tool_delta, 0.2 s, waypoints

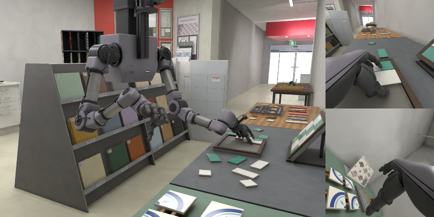R -21 242 916, 4 61 -79, 45 -72 -53, 96, tips 15 -12 123, 26 105 124, 5 106 125, -16 106 122, -40 102 103. L 493 431 1412, 57 81 -14, -35 8 -93, 39, tips 15 -9 124, 24 -84 126, 5 -44 72, -11 -40 64, -27 -38 57. Base. Camera 467, 0 18 98, 100 -1 0

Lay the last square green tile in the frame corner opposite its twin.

R500500499 L505497493500499500501t500501500i500500500m500500502r500500501l500500501
